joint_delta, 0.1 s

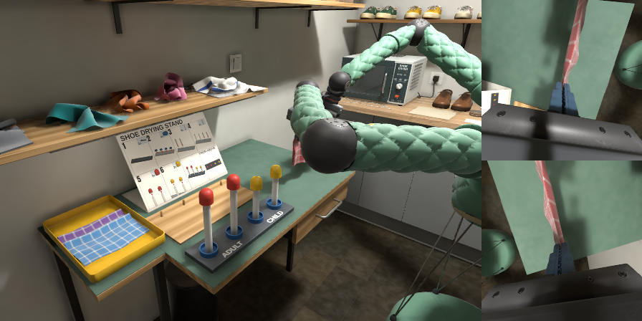R joints 123 22 -118 111 -78 52 -9, 711 85 209, 23 23 -95, 97 1 24, 3. L joints 107 61 -100 120 -86 72 -32, 710 253 211, 24 -22 -94, -97 -2 -24, 3. Torso joints 579. Base. Camera 93 1276 645, 61 -67 -42, -74 -67 0

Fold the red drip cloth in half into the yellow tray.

R500500500500500500500503 L500500500500500500500503 B500500500
